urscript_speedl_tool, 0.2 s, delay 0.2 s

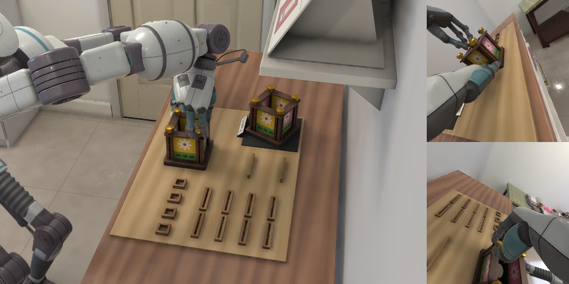R -29 973 1275, 1 100 -4, -38 -3 -93, 10, tips 21 40 153, 33 64 154, 9 78 155. L -73 1113 1503, 18 98 -4, -20 8 98, 36, tips 73 -128 92, 38 -178 119, 6 -190 125. Base. Camera 1114, 0 62 78, 100 0 0

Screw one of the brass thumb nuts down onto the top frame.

speedl(in_tool([0.002, -0.002, -0.002, 0.00, 0.00, 0.00]), a=5) # right
rq_move(255) # right
set_thumb([-0.001, -0.007, 0.003]) # right
set_index([0.002, 0.005, 0.004]) # right
set_middle([0.000, 0.000, 0.000]) # right
speedl(in_tool([0.000, 0.000, 0.000, 0.00, 0.00, 0.00]), a=5) # left
rq_move(211) # left
set_thumb([0.000, 0.000, 0.000]) # left
set_index([-0.005, 0.003, 0.002]) # left
set_middle([0.000, 0.000, 0.000]) # left
set_base([0.000, 0.000, 0.00])
